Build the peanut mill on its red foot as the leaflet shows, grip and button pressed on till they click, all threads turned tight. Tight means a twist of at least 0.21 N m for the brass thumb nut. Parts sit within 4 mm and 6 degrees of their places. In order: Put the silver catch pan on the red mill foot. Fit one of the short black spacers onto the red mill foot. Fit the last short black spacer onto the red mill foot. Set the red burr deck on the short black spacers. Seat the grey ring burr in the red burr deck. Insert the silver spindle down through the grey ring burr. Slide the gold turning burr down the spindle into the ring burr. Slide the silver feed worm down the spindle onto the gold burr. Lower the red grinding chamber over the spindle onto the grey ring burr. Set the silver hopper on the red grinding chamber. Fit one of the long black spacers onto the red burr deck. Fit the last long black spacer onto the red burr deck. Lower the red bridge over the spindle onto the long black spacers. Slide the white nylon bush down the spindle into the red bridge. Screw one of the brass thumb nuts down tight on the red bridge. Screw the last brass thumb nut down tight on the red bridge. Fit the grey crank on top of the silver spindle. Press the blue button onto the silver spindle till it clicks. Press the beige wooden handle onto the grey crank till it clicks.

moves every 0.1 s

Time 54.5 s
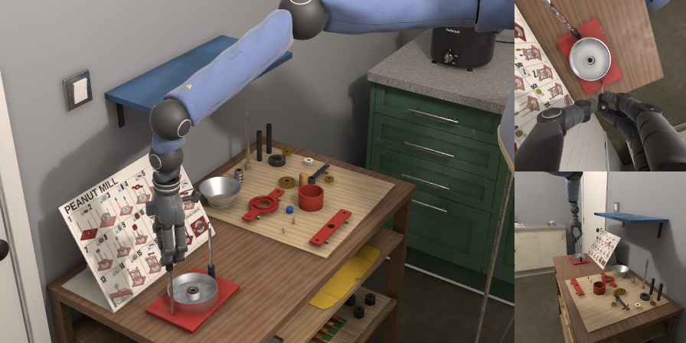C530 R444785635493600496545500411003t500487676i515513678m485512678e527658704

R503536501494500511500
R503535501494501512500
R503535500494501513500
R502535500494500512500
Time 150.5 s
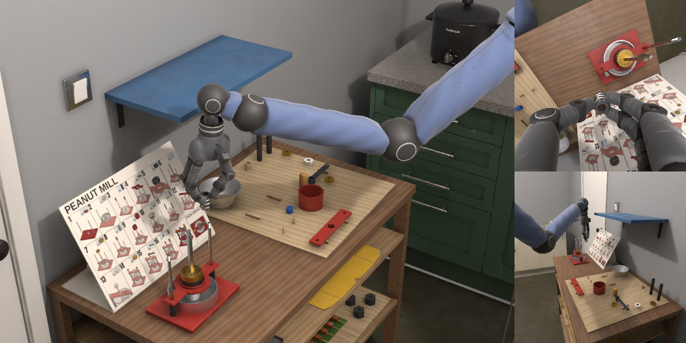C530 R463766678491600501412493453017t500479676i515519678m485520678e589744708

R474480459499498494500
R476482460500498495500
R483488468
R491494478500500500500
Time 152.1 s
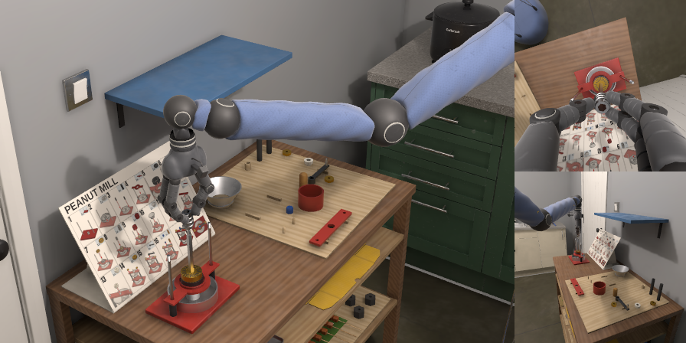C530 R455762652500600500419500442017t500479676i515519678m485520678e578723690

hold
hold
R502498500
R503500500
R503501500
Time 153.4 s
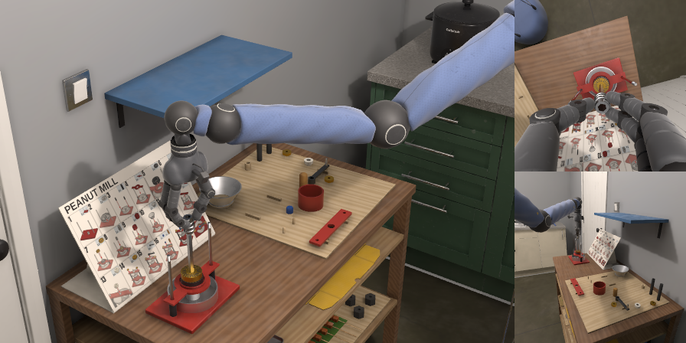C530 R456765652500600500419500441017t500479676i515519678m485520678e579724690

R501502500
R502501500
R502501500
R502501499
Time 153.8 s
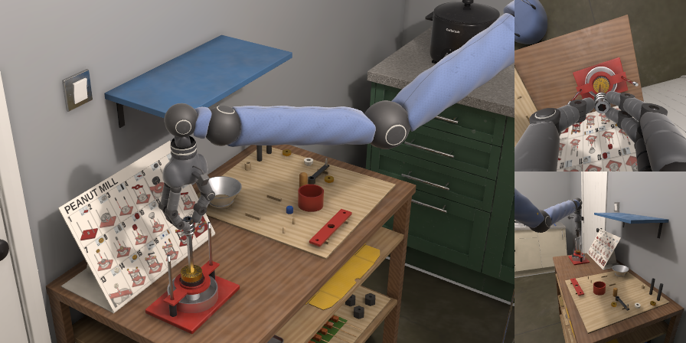C530 R455767652500600500419500441017t500479676i515519678m485520678e579725690

R502501499
R502501499
R502501500
R502501500
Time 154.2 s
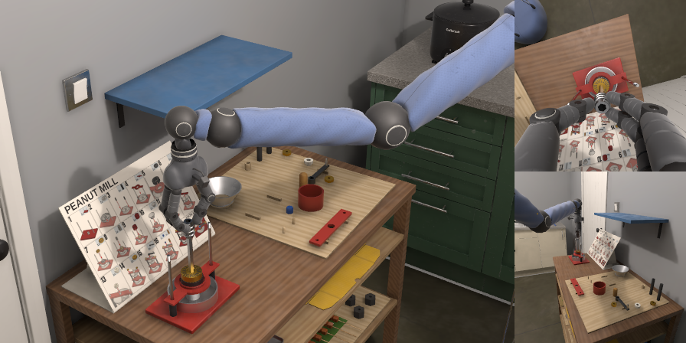C530 R456769652500600500419500441017t500479676i515519678m485520678e579725690

hold
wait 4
R502497500
hold
hold
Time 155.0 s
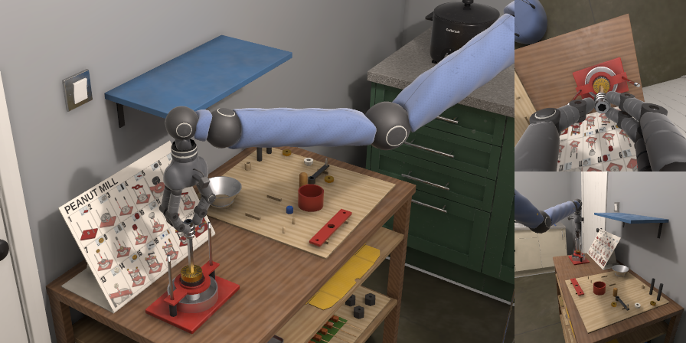C530 R456769652500600500419500441017t500479676i515519678m485520678e580725690

R502510499
R502522499
R502530499
R501532499
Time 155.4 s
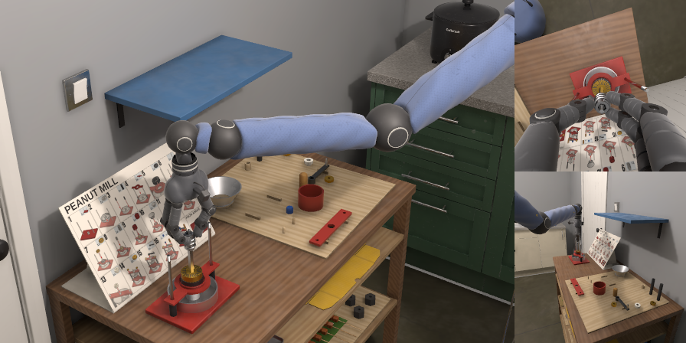C530 R456780652500600500419500442017t500479676i515518678m485520678e580727690

R502534499
R503532499
R503525499
R502518499
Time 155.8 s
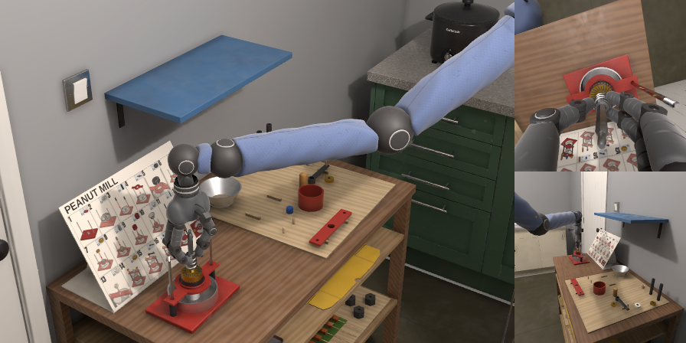C530 R456794652500600500419500442017t500479676i515518678m485519678e582728690

R502508499
hold
hold
Rt500510497i500494498m500490497
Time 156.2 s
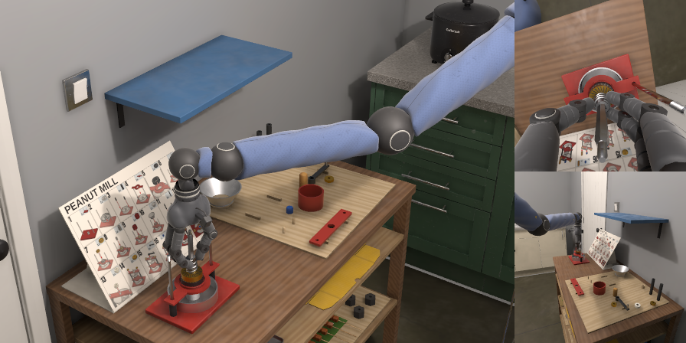C530 R456795652500600500419500441017t500479676i515518678m485519678e582729690

Rt500503499i500498499m500497499
R501497500t500499500i500501500m500501500
Rt500498500i500502500m500502500
Rt500497500i500503500m500503500
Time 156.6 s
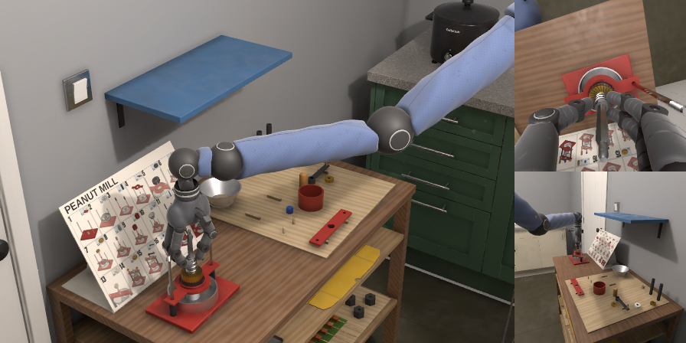C530 R456795652500600500419500441022t500477677i515520678m485522679e582728690

R502496500t500496500i500504500m500504500
R502487500t500493500i500509500m500508500
R502477500t500495500
R501465500m500504500
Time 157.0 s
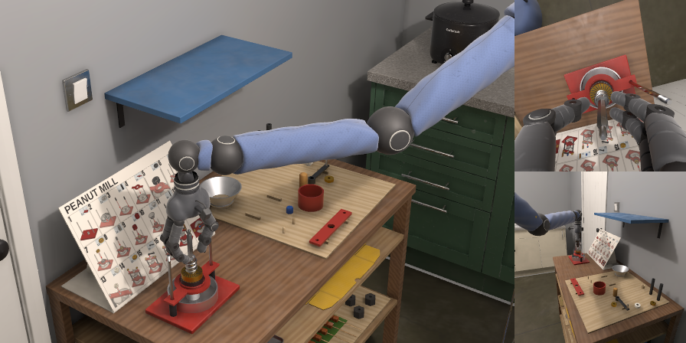C530 R456788652500600500419500441035t500470677i515528678m485529679e582729690

R501458500
R501456499
R501459499
R501468500
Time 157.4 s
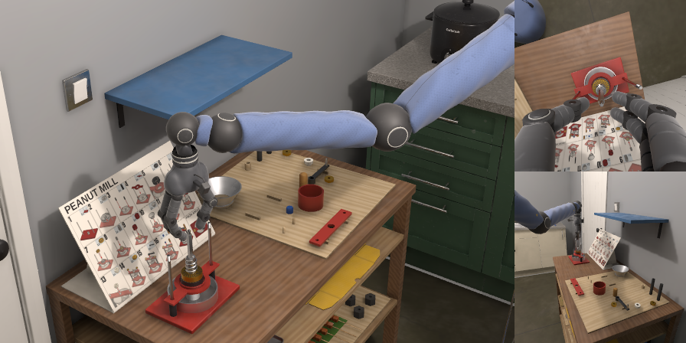C530 R456771651499600499419499441036t500470677i515529678m485529679e580726690

R501478500
R502489500
hold
hold
hold
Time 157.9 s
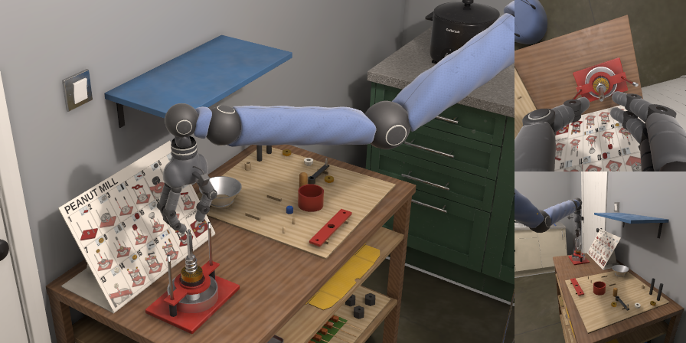C530 R456767652500600500419500441036t500470677i515529678m485529679e579725690

B501505497
B503515491
B506526484
B508535478
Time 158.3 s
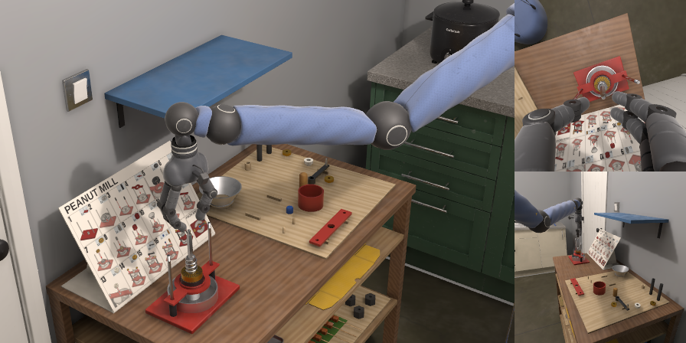C530 R456767653500600499417500444036t500470677i515529678m485529679e580725688

B509544473
B511552469
B513557465
B515561462
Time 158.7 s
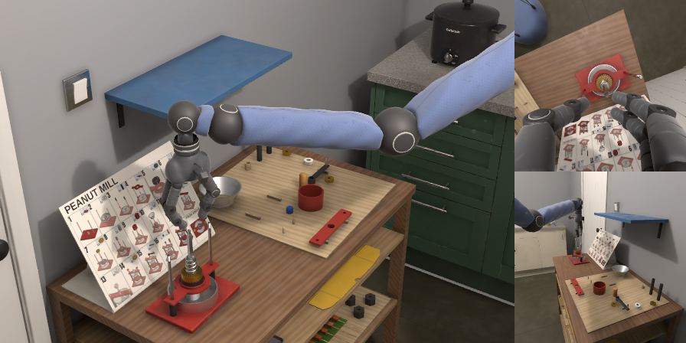C530 R457767656500600500412500452036t500470677i515529678m485529679e584725679

B515564461
B515564461
B514563462
B514560464
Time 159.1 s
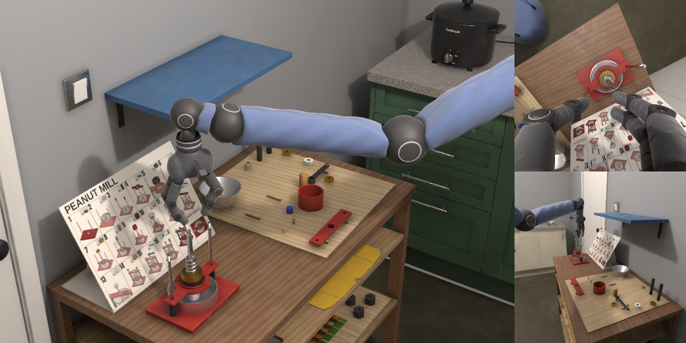C530 R458767660500600500407500462036t500470677i515529678m485529679e587725668

B513555466
B511549470
B509541475
B507531481
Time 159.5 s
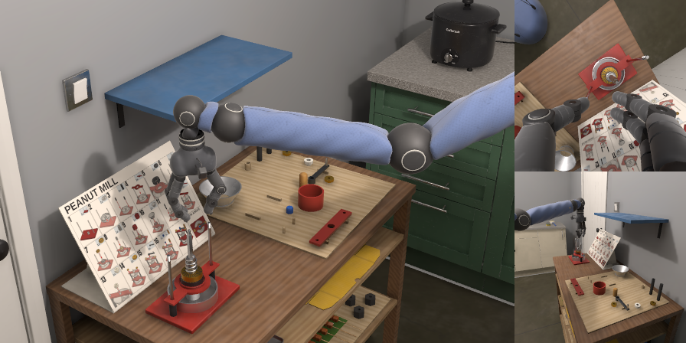C530 R460767663500600500404500471036t500470677i515529678m485529679e589725659

B505521487
B502511493
hold
hold
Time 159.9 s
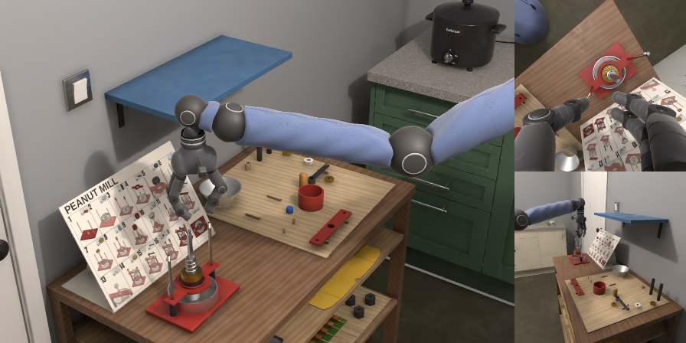C530 R460767664500600500404500474036t500470677i515529678m485529679e590725657

hold
hold
hold
hold
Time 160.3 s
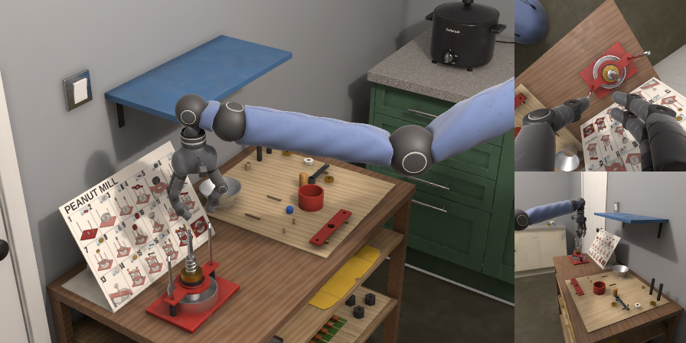C530 R460767664500600500404500474036t500470677i515529678m485529679e589725656

hold
hold
R509501509t500495500i500504500m500505499
R518505519t500486500i500513500m500513499
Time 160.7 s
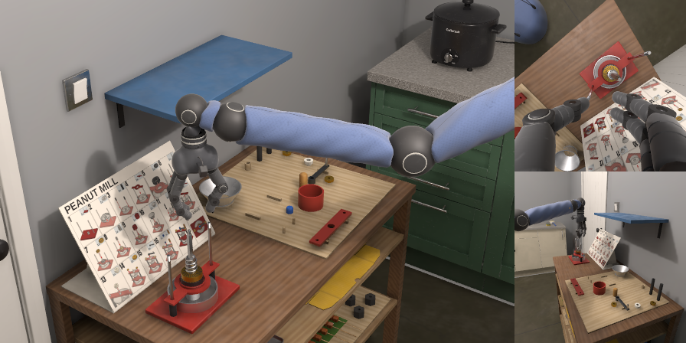C530 R460767664500600500404500474037t500470677i515530678m485529679e590726657

R526509532500500501500t500479500i500520500m500521500
R530509540501501503500t500475500i500525500m500525500
R534511546501501503500i500518500m500518500
R536512548502501502500
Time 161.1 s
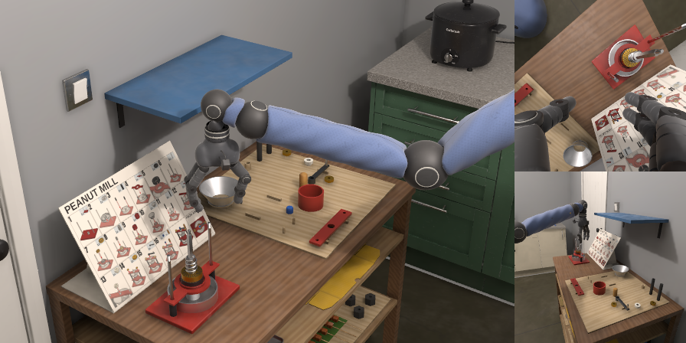C530 R472771680496600500403497474082t500447677i515551678m485552678e602741666

R536513548502501501500
R536514547501501501500
R536515548501501501500
R536515547
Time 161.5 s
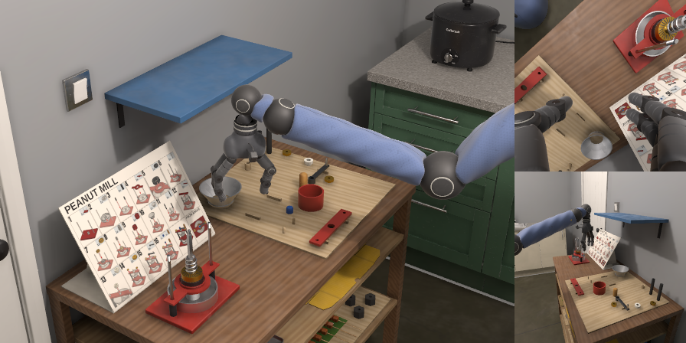C530 R489779705493600502403494475094t500441677i515557678m485557678e615753674

R537515546501501500500
R538515545501501499500
R539516545
R539517545501501498500
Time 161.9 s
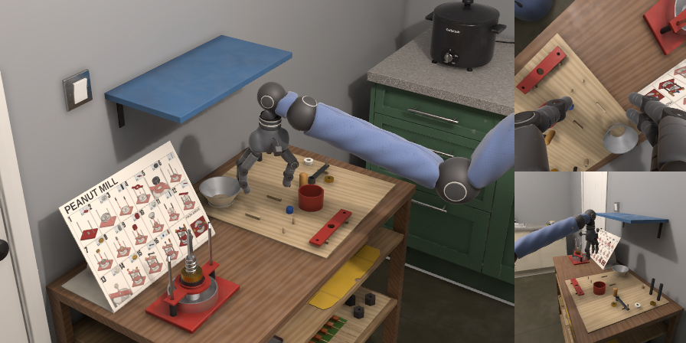C530 R505786726493600503403494476094t500441677i515558678m485557678e627761681

R539518544500501498500
R539518543500501498500
R540517542500501497500
R540518541499501497500
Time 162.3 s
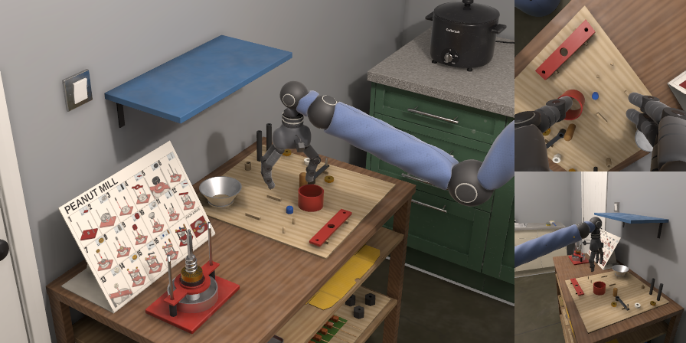C530 R522795746497600502403497478094t500441677i515558678m485557678e636766687

R538517537499501498500
R534516531499501498500
R526513522500500498500
R517511513
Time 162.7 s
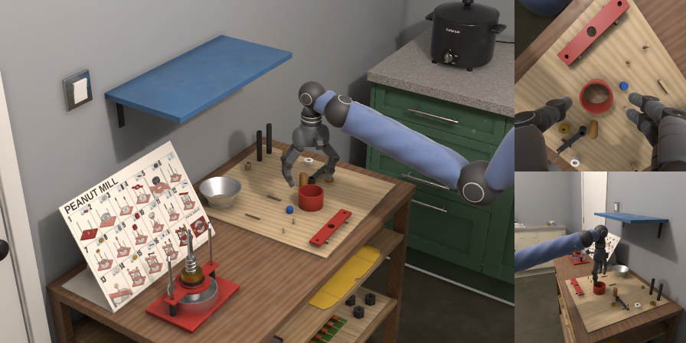C530 R536803761499600500402499478094t500441677i515558678m485557678e643769691

R508505506500500499500
hold
hold
hold
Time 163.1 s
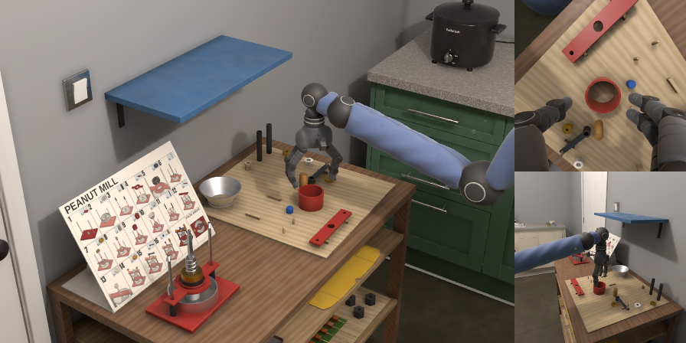C530 R538805762500600500402500478094t500441677i515558678m485557678e644769692

hold
hold
R500498498
hold
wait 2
